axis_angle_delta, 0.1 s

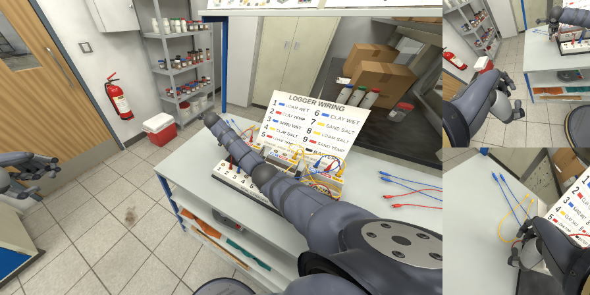R 692 -287 42, -1 0 -100, 43 -90 -1, 15, tips 17 26 106, 18 68 108, 6 44 74, -10 40 66, -22 39 59. L 499 298 243, -17 -30 -94, -86 51 -1, 14, tips 17 -27 107, 17 -68 108, 6 -43 74, -10 -41 66, -21 -39 60. Base. Head -22 42. Camera 128 -32 569, 69 -28 -67, -38 -92 0

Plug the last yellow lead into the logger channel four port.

right position: 0.2 -0.3 -0.1; rotation: 0.25 -0.80 -0.55 0.4; gripper: 1.5; thumb: 0.0 0.0 0.0; index: 0.0 0.0 0.0; middle: 0.0 0.0 -0.1; ring: 0.0 0.0 0.0; little: 0.0 0.0 0.0
left position: 0.0 0.0 0.0; gripper: 1.4; thumb: 0.0 0.0 0.0; middle: 0.0 0.0 0.0; little: 0.1 0.0 0.0
head: 0.1 0.0
